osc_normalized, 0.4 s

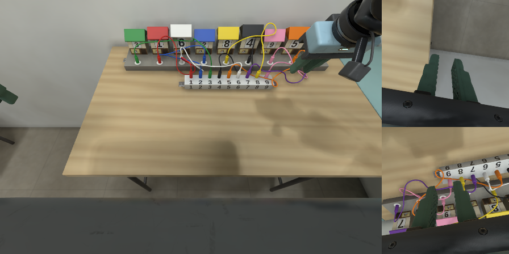R 541 -276 169, 35 1 -93, -4 100 0, 24. L 432 393 185, 8 -1 -100, 8 100 0, 20. Base. Head 0 60. Camera 213 0 444, 50 0 -87, 0 -100 0

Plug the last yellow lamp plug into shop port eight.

[-0.384, -0.408, 0.073, -0.008, 0.256, 0.029, 0.57, 0.000, 0.000, 0.000, 0.000, 0.000, 0.000, 0.64, 0.000, 0.000, 0.000, 0.000, 0.000]
